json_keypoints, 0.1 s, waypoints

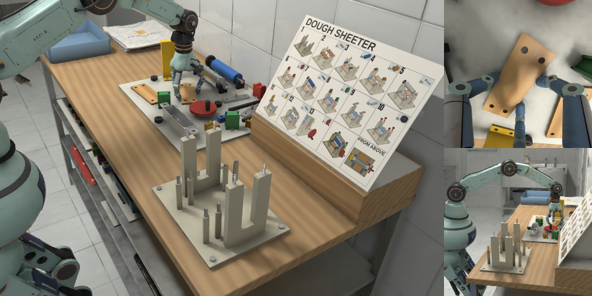R 613 184 24, 0 0 -100, -92 38 0, 67, tips 0 -44 146, 32 24 145, -32 24 145. Base. Camera 13 -978 660, 46 69 -56, 84 -54 2
{"arm": {"points": [612.9, 183.9, 143.9, 652.9, 167.6, 23.8, 572.6, 200.9, 24.0], "thumb": [0.0, -44.2, 146.3], "index": [32.2, 24.0, 144.7], "middle": [-32.0, 24.0, 144.9]}, "base": [0.0, 0.0, 0.000]}

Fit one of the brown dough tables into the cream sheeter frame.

{"arm": {"points": [614.4, 185.3, 141.9, 644.2, 171.6, 21.7, 582.1, 197.4, 22.2], "thumb": [0.0, -25.2, 142.3], "index": [19.9, 11.5, 141.5], "middle": [-19.4, 11.5, 141.7]}, "base": [0.1, -0.2, 0.000]}
